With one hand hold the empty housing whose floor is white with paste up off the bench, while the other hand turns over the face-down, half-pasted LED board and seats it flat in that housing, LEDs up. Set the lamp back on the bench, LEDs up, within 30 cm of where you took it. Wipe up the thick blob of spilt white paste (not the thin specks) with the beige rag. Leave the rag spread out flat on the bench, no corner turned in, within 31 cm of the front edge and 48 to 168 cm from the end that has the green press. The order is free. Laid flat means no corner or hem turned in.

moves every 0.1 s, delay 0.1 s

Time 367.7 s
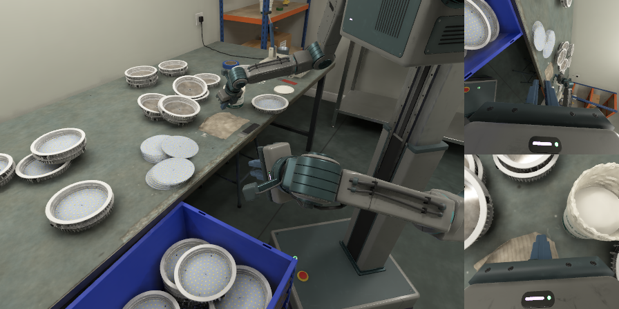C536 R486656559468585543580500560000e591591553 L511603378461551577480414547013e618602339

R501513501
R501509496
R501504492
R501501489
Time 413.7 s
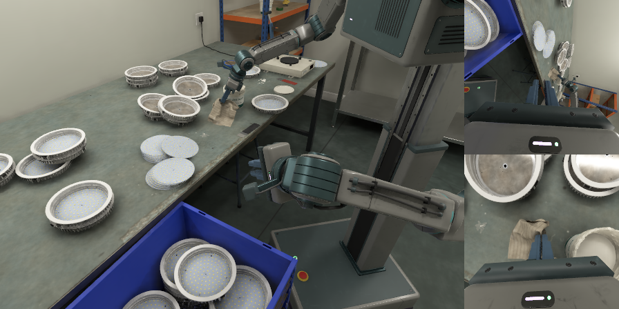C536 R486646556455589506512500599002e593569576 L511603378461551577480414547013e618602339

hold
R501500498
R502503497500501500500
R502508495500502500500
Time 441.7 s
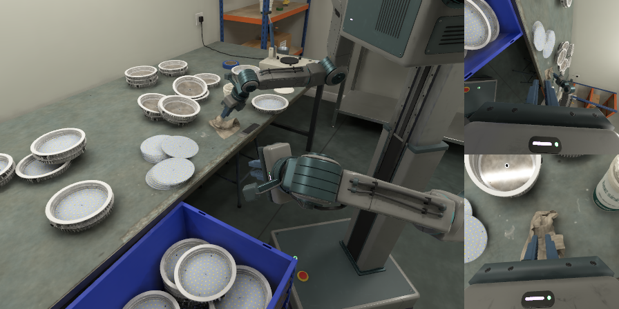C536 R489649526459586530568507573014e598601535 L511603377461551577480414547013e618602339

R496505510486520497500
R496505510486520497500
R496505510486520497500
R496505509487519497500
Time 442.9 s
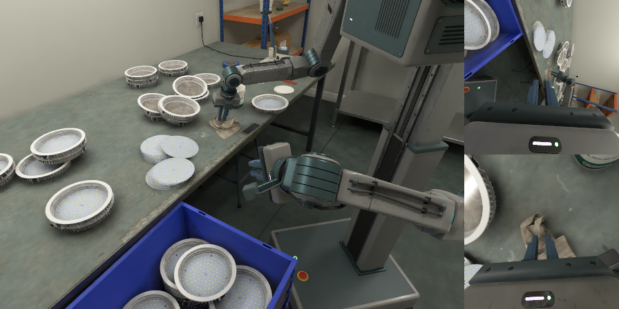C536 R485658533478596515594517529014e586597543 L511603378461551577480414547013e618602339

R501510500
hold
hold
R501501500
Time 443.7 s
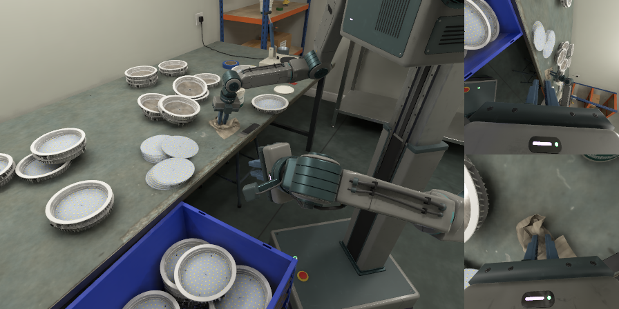C536 R485662533478597515594517529014e586598541 L511603377461551577480414547013e618602339

R500499500500500501540
R495499499500500501540
R490498497500500500540
R487497496500500500540
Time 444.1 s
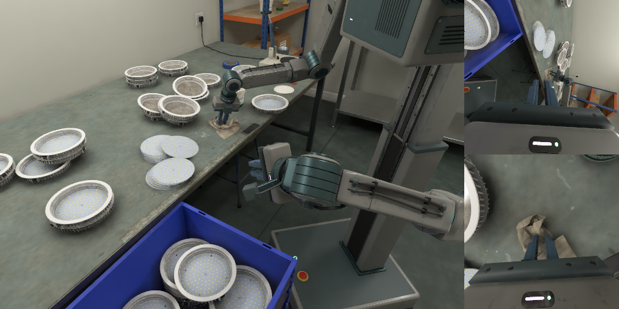C536 R485662533478596515594517529014e586598541 L511603378461551577480414547013e618602339

R487497496500500500540
R491497497500500500528
hold
hold
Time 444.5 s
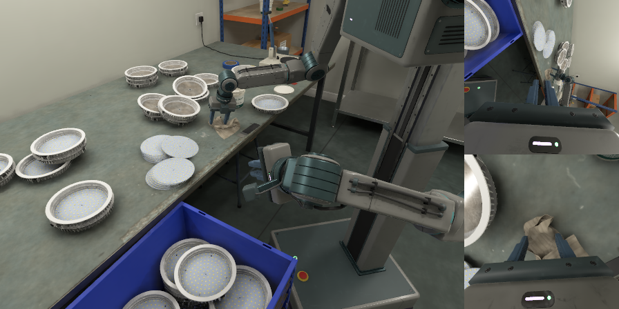C536 R481662531478596515594517529056e582599539 L510603377461551577480414547013e618602339

hold
hold
hold
hold
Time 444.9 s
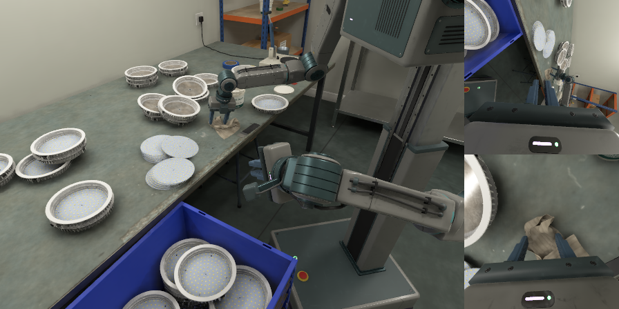C536 R480661531478597515594517529056e581599539 L511602378461551577480414547013e618602339

hold
hold
hold
hold
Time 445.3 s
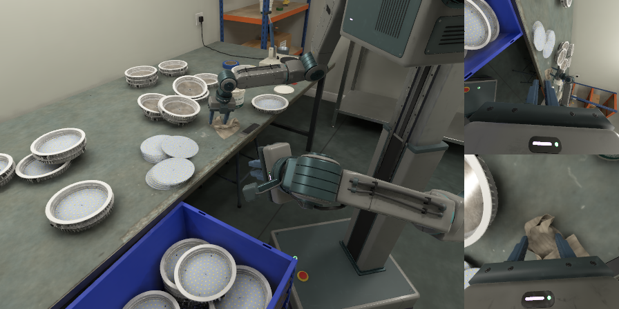C536 R480661531478597515594517529056e581599539 L511603378461551577480414547013e618602339

hold
R501496500
R501492500
R501485500
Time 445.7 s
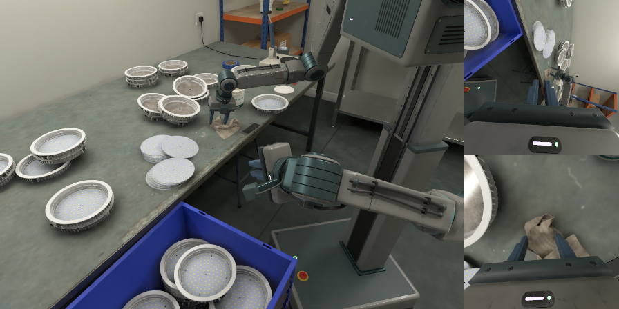C536 R480661531478597515594517529056e581599539 L511603377461551577480414547013e618602339

R501480500
R500480500
R500484500
R500489500
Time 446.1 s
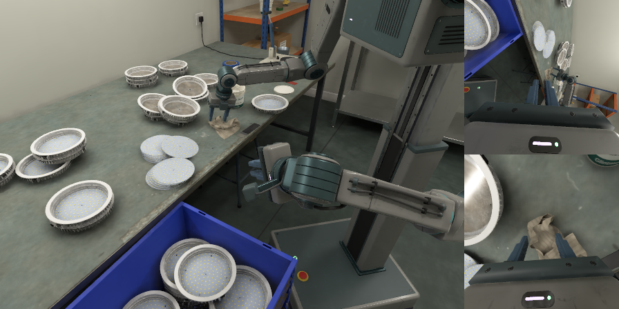C536 R480657531478596515594517529056e581598541 L511603378461551577480414547013e618602339

hold
hold
hold
hold
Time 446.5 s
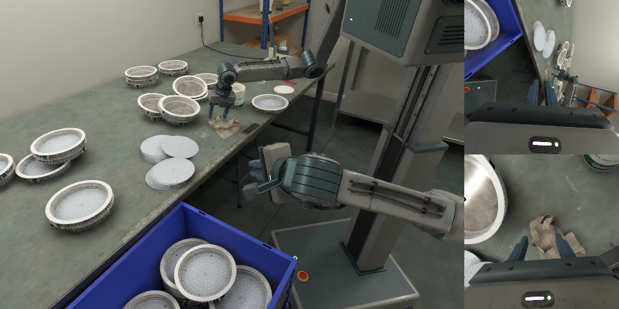C536 R480654531478596515594517529056e581597542 L511603378461551577480414547013e618602339

R502499499500503500460
R502499498500506500460
R503499496499512499460
R503499495498517499460
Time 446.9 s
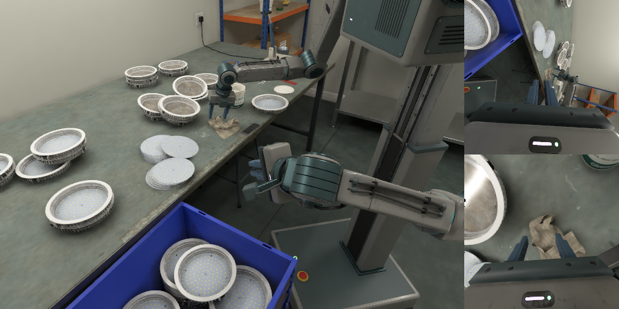C536 R480654531478597515595517527051e581598542 L511603378461551577480414547013e618602339

R503499494497522498471
R504499493497525498500
R504499493497526498500
R505499492497526498500
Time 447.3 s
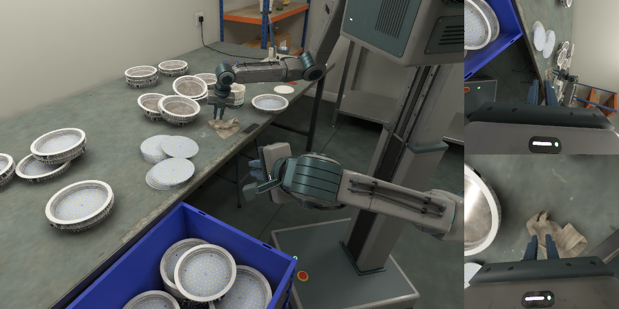C536 R481654529484597516599516506006e579599539 L511603378461551577480414547013e618602339

R504501493497523498500
R504504494497520498500
R503509496498514498500
R502513497
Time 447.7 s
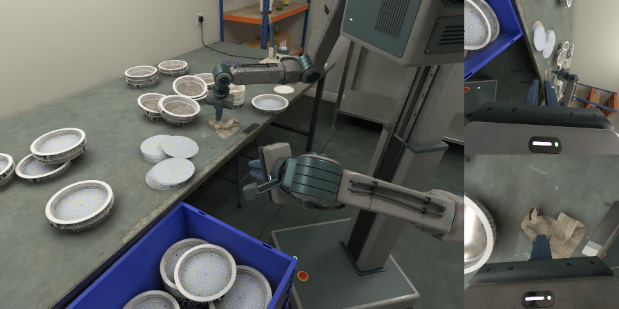C536 R482655527490598517597513479000e577600535 L511603377461551577480414547013e618602339

R501516499
R501517499500501500500
R501515500
R501511500
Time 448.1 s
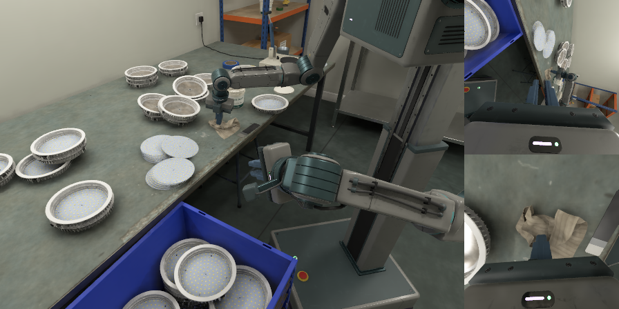C536 R483660526493598517595512472000e576601533 L511603378461551577480414547013e618602339

hold
R501502500
hold
hold
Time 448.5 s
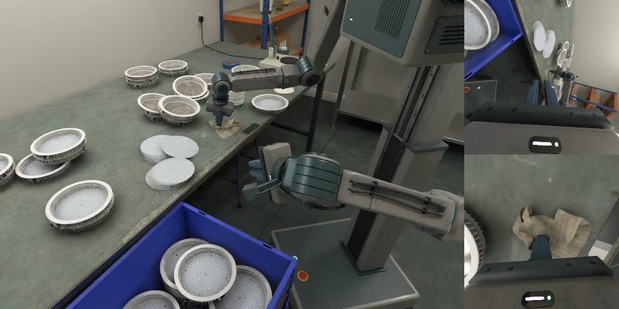C536 R483663526493598517595512472000e576602532 L511603377461551577480414547013e618602339

hold
hold
hold
hold
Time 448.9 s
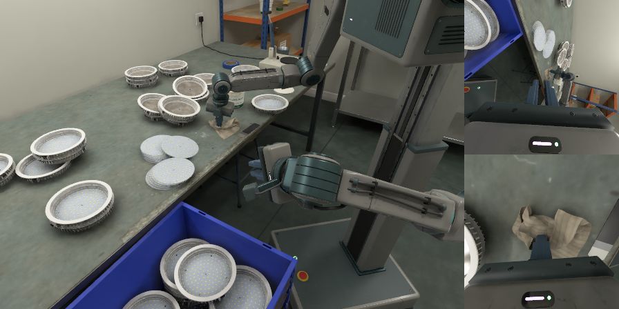C536 R483663526493598517595512472000e576602532 L511603377461551577480414547013e618602339

hold
hold
R495498502500500500540
R489497504500500500540
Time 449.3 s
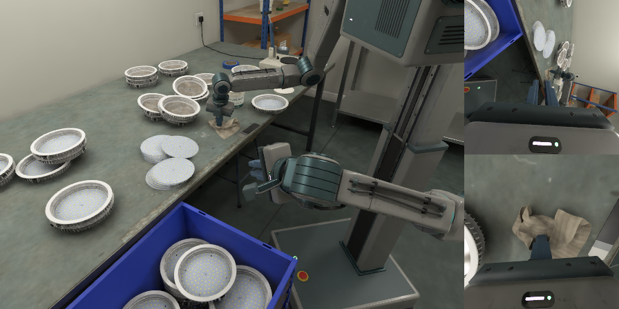C536 R483663526493598517595512472000e576602532 L511603377461551577480414547013e618602339

R485497505500500500540
R485497505500500500540
R489497503500500500534
hold
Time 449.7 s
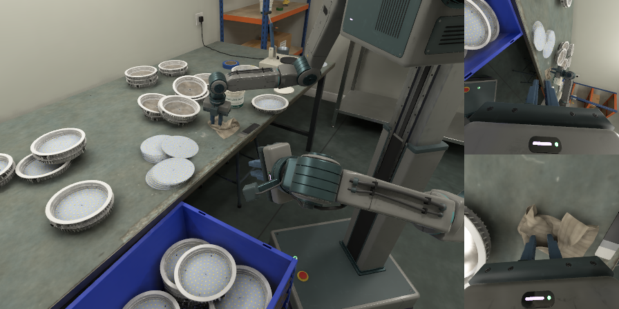C536 R479662528493598517595512472033e572601531 L511603377461551577480414547013e618602339

R499498501
hold
hold
hold
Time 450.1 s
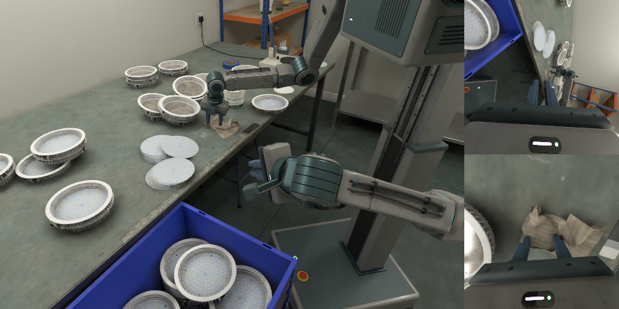C536 R477662528493598517595512472046e571601531 L511603378461551577480414547013e618602339

hold
hold
hold
hold
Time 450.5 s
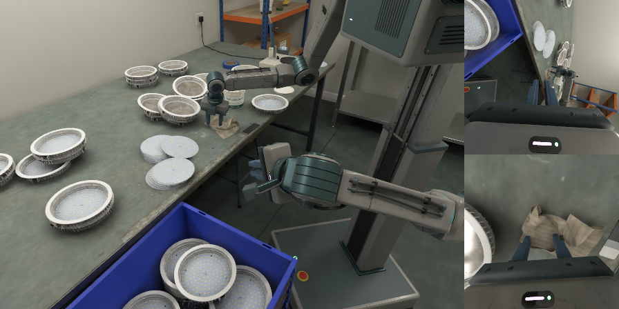C536 R477662528493598517595512472046e571601531 L511603377461551577480414547013e618602339

R501496500
R501492500
R501486500501499500500
R501482499502497500500
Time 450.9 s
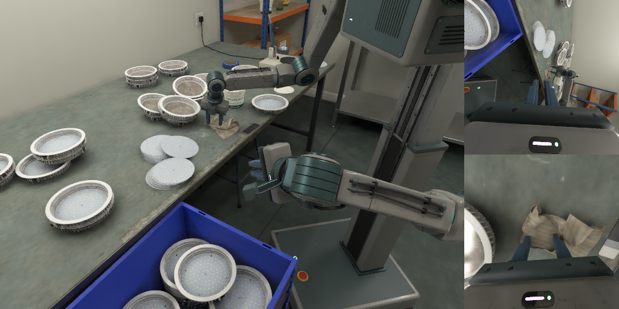C536 R477661528493598517595512472046e571601531 L511603377461551577480414547013e618602339

R500481498503493499500
R500482497505489498500
R500485496508484497500
R501488495510481496500
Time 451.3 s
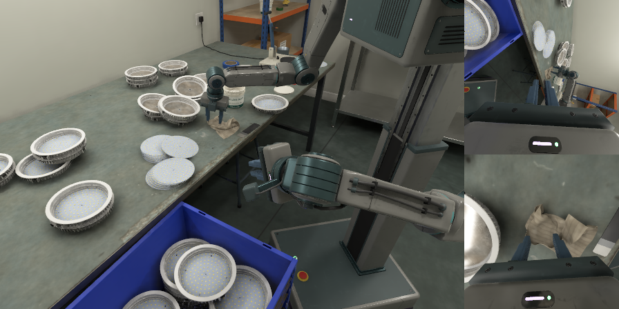C536 R477656528492598519597512478046e571601532 L511603378461551577480414547013e618602339

R501490494511479496500
R501491494511478496500
R500491494510478496500
R500491495510478496500
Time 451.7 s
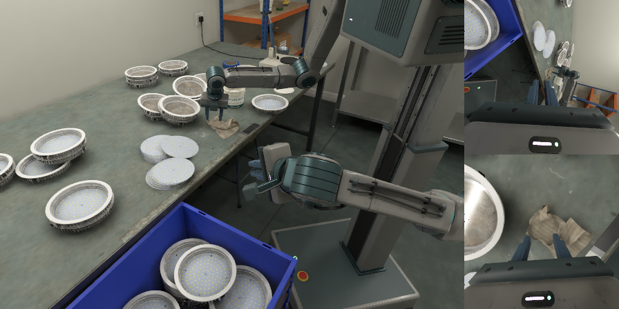C536 R477653526491596528600509501046e571603527 L511603377461551577480414547013e618602339

R500491495510479496500
R500491495510480496500
R501493495508484497500
R500494497506488498500
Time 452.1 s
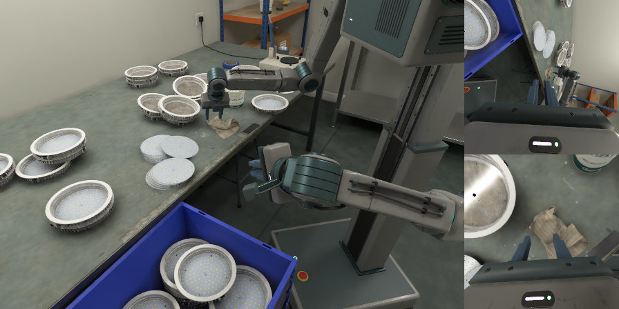C536 R477650524488593536597503525046e573604522 L511603378461551577480414547013e618602339

hold
hold
R501499500501499500500
R501499500
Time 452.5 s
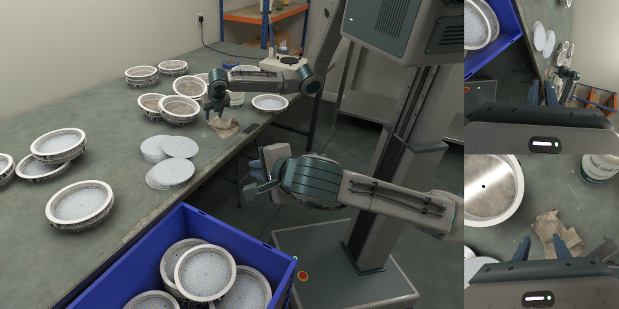C536 R477649523485591539594500535046e574605520 L511603377461551577480414547013e618602339

hold
hold
R499499502498502500480
R497500504496504499500
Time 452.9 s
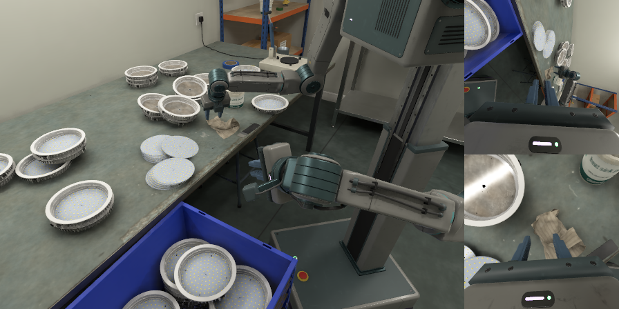C536 R477649523485591540593500536046e574605519 L511603377461551577480414547013e618602339

R493501507493509499500
R490503510490513498500
R488505511487516497500
R487505512486517497500
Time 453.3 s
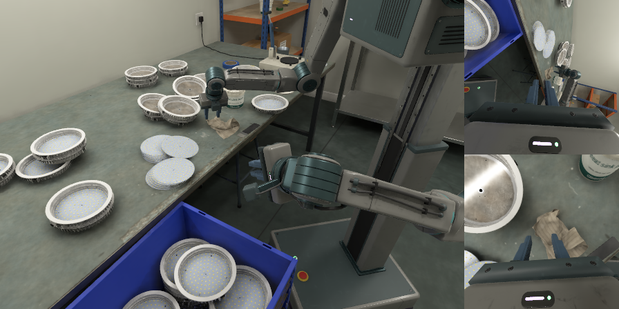C536 R475650525489593535596500528029e570604522 L511603377461551577480414547013e618602339

R488507511488515498500
R491509509491512498500
R494512506494507499500
R497514503
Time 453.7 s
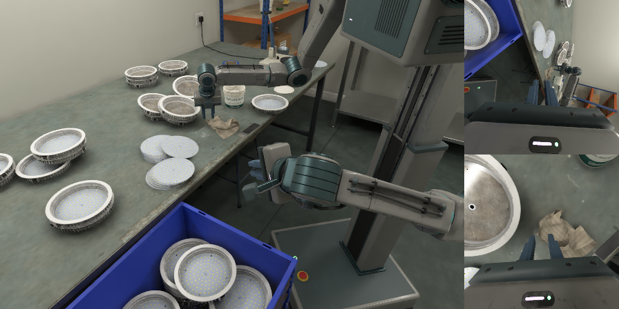C536 R471653529497597524599500512026e562600528 L511603378461551577480414547013e618602339

R499515502
R500514502
R500511501
R500508501
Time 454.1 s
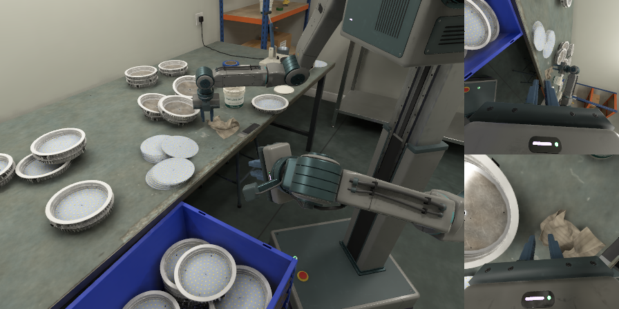C536 R470657530499598521600500509026e561600528 L511603377461551577480414547013e618602339

hold
hold
R501500500
hold
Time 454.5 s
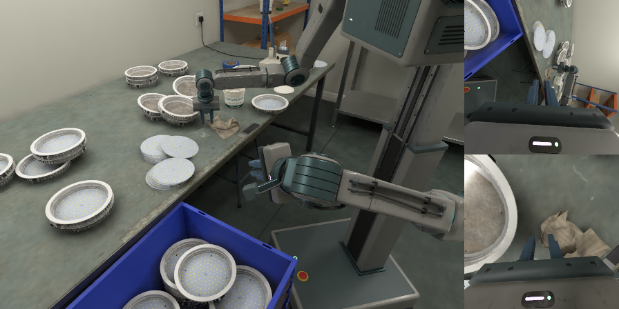C536 R469660530498598521600500509026e561600527 L511603378461551577480414547013e618602339

hold
R502500500500500500496
R502500500
R502500500
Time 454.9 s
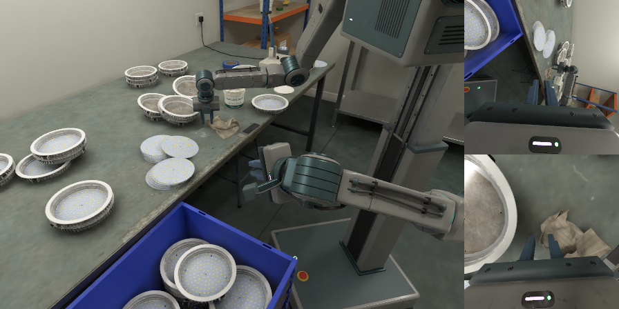C536 R470660530498598521600500509026e561600527 L511603377461551577480414547013e618602339

hold
R501499500500500500496
R501499500
R501499500500500500496
